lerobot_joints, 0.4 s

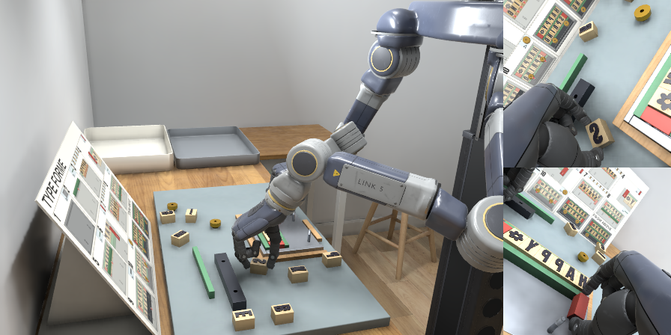R joints 65 26 -119 118 -27 -75 63, 431 -73 55, 35 0 -94, 94 -1 35, 20, tips 16 21 125, 15 69 126, 7 45 63, -10 43 56, -22 42 51. L joints 41 53 -76 88 45 -72 14, 536 136 46, -13 6 -99, -89 43 14, 17, tips 15 -25 125, 15 -70 125, 6 -44 74, -10 -40 66, -21 -39 59. Torso joints 587. Base. Camera 756 858 518, -25 -90 -35, -97 26 3
{"right_j1.pos": 65.5, "right_j2.pos": 26.0, "right_j3.pos": -118.9, "right_j4.pos": 118.1, "right_j5.pos": -27.3, "right_j6.pos": -75.2, "right_j7.pos": 62.9, "right_grip.pos": 21, "right_thumb_x.pos": 15.7, "right_thumb_y.pos": 21.5, "right_thumb_z.pos": 124.8, "right_index_x.pos": 15.4, "right_index_y.pos": 68.5, "right_index_z.pos": 126.0, "right_middle_x.pos": 6.7, "right_middle_y.pos": 44.7, "right_middle_z.pos": 62.5, "right_ring_x.pos": -9.8, "right_ring_y.pos": 43.1, "right_ring_z.pos": 55.6, "right_little_x.pos": -21.7, "right_little_y.pos": 41.6, "right_little_z.pos": 51.0, "left_j1.pos": 41.3, "left_j2.pos": 53.2, "left_j3.pos": -76.1, "left_j4.pos": 88.2, "left_j5.pos": 45.2, "left_j6.pos": -71.8, "left_j7.pos": 13.8, "left_grip.pos": 18, "left_thumb_x.pos": 14.9, "left_thumb_y.pos": -24.9, "left_thumb_z.pos": 124.6, "left_index_x.pos": 15.3, "left_index_y.pos": -70.3, "left_index_z.pos": 125.5, "left_middle_x.pos": 6.1, "left_middle_y.pos": -43.8, "left_middle_z.pos": 74.0, "left_ring_x.pos": -10.2, "left_ring_y.pos": -40.4, "left_ring_z.pos": 65.9, "left_little_x.pos": -21.3, "left_little_y.pos": -39.4, "left_little_z.pos": 59.0, "t1.pos": 586.8, "forward.pos": 0.0, "left.pos": 0.0, "turn_left.pos": 0.0}

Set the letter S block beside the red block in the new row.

{"right_j1.pos": 63.0, "right_j2.pos": 24.3, "right_j3.pos": -114.2, "right_j4.pos": 120.9, "right_j5.pos": -25.8, "right_j6.pos": -78.0, "right_j7.pos": 58.3, "right_grip.pos": 26, "right_thumb_x.pos": 15.8, "right_thumb_y.pos": 18.6, "right_thumb_z.pos": 124.9, "right_index_x.pos": 15.2, "right_index_y.pos": 74.1, "right_index_z.pos": 125.9, "right_middle_x.pos": 6.7, "right_middle_y.pos": 43.4, "right_middle_z.pos": 72.1, "right_ring_x.pos": -9.8, "right_ring_y.pos": 40.6, "right_ring_z.pos": 61.6, "right_little_x.pos": -21.7, "right_little_y.pos": 39.4, "right_little_z.pos": 56.2, "left_j1.pos": 41.4, "left_j2.pos": 53.4, "left_j3.pos": -75.9, "left_j4.pos": 88.5, "left_j5.pos": 45.4, "left_j6.pos": -72.1, "left_j7.pos": 13.8, "left_grip.pos": 0, "left_thumb_x.pos": 15.9, "left_thumb_y.pos": -37.2, "left_thumb_z.pos": 121.7, "left_index_x.pos": 16.4, "left_index_y.pos": -58.2, "left_index_z.pos": 122.6, "left_middle_x.pos": 6.1, "left_middle_y.pos": -43.8, "left_middle_z.pos": 71.0, "left_ring_x.pos": -10.3, "left_ring_y.pos": -40.4, "left_ring_z.pos": 62.9, "left_little_x.pos": -21.3, "left_little_y.pos": -39.4, "left_little_z.pos": 56.0, "t1.pos": 586.8, "forward.pos": 0.0, "left.pos": 0.1, "turn_left.pos": 0.0}
